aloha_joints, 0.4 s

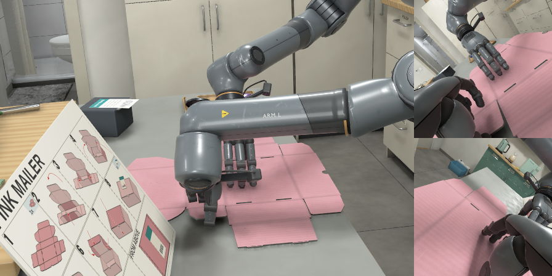R joints 27 34 -50 94 72 -57 -51, 482 -24 795, 2 6 -100, -1 100 6, 96, tips 17 -18 118, 29 106 123, 6 104 125, -18 107 121. L joints 30 29 -24 66 89 -74 -83, 565 151 798, 0 -25 -97, -1 97 -25, 25, tips 16 -18 107, 27 -75 109, 6 -44 75, -13 -40 66. Torso joints 727. Base. Camera 586 1177 1321, -2 -94 -35, -100 5 -7
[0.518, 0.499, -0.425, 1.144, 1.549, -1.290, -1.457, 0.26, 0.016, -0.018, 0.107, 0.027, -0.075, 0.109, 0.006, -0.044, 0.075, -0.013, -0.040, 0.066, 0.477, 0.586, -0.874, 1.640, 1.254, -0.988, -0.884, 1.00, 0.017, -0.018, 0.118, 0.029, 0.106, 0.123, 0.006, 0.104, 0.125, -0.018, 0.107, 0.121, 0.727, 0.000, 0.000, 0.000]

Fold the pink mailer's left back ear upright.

[0.523, 0.466, -0.344, 1.071, 1.673, -1.347, -1.552, 0.10, 0.020, -0.025, 0.105, 0.027, -0.075, 0.109, 0.006, -0.043, 0.075, -0.013, -0.041, 0.067, 0.492, 0.572, -0.898, 1.605, 1.227, -1.000, -0.864, 1.00, 0.016, -0.017, 0.118, 0.029, 0.106, 0.124, 0.006, 0.105, 0.127, -0.018, 0.107, 0.121, 0.726, 0.000, 0.000, 0.000]
